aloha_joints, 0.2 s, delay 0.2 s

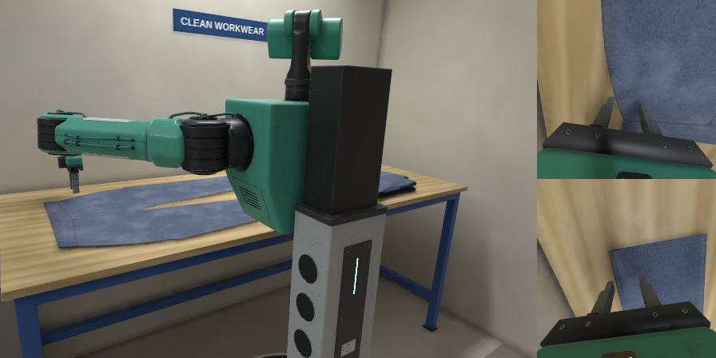R joints 85 33 -84 37 84 -88 -87, 802 -444 848, 0 0 -100, -100 -1 0, 45. L joints 90 42 -96 55 -87 84 -76, 762 438 848, 0 1 -100, -100 -1 0, 45. Torso joints 542. Base. Camera -679 604 1248, 79 -55 -25, -56 -83 5
[1.565, 0.724, -1.674, 0.957, -1.526, 1.469, -1.330, 0.41, 1.488, 0.570, -1.462, 0.641, 1.475, -1.542, -1.513, 0.41, 0.542, 0.000, 0.000, 0.000]

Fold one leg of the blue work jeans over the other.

[1.534, 0.736, -1.677, 0.958, -1.532, 1.438, -1.340, 0.41, 1.453, 0.591, -1.451, 0.652, 1.469, -1.509, -1.525, 0.41, 0.542, 0.000, 0.000, 0.000]
